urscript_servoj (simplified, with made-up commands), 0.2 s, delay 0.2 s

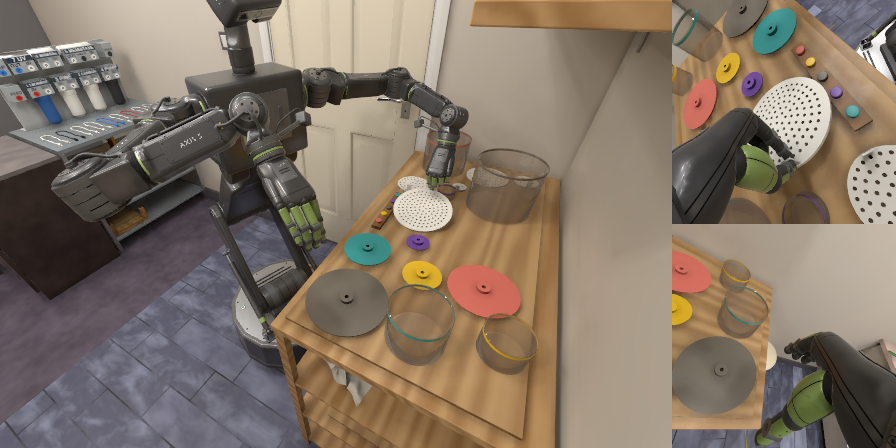R joints 88 44 -71 118 62 -94 68, 480 -141 254, 0 1 -100, 100 1 0, 96, tips 15 -12 123, 21 106 124, 4 106 125, -13 107 122, -28 104 102. L joints 64 79 -71 95 104 -70 -59, 408 420 85, -8 23 -97, -35 90 24, 0, tips 16 -39 123, 18 -51 125, 6 -44 64, -10 -41 57, -22 -41 52. Torso joints 406. Base. Camera 901 -383 635, -62 48 -62, 63 77 -3
right: servoj([1.5443, 0.7649, -1.2366, 2.0567, 1.0879, -1.6340, 1.1853])
right: rq_move(0)
right: set_thumb([0.015, -0.012, 0.123])
right: set_index([0.021, 0.106, 0.124])
right: set_middle([0.004, 0.106, 0.125])
right: set_ring([-0.013, 0.107, 0.122])
right: set_little([-0.028, 0.104, 0.102])
left: servoj([1.1154, 1.3869, -1.2438, 1.6505, 1.8151, -1.2239, -1.0304])
left: rq_move(255)
left: set_thumb([0.016, -0.039, 0.123])
left: set_index([0.018, -0.051, 0.125])
left: set_middle([0.006, -0.044, 0.064])
left: set_ring([-0.010, -0.041, 0.057])
left: set_little([-0.022, -0.041, 0.052])
set_torso([0.406])
set_base([0.000, 0.000, 0.0000])

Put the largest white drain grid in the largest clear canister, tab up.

left: servoj([1.2405, 1.4076, -1.1251, 1.6460, 1.8776, -1.4437, -0.9806])
left: set_thumb([0.017, -0.058, 0.115])
left: set_index([0.020, -0.032, 0.115])
left: set_middle([0.006, -0.045, 0.063])
left: set_ring([-0.011, -0.042, 0.056])
left: set_little([-0.021, -0.041, 0.052])
